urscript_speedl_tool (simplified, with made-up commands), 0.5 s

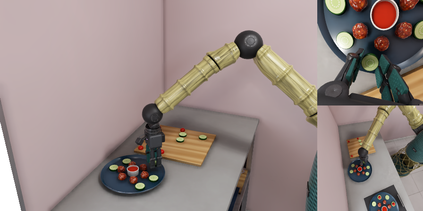R -30 806 1208, 1 100 0, -34 0 94, 37. Base. Camera 1659, 0 41 91, 100 1 0

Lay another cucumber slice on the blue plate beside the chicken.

speedl(in_tool([0.001, -0.001, 0.042, 0.00, 0.00, 0.00]), a=5)
rq_move(173)
set_base([0.000, 0.000, 0.000])
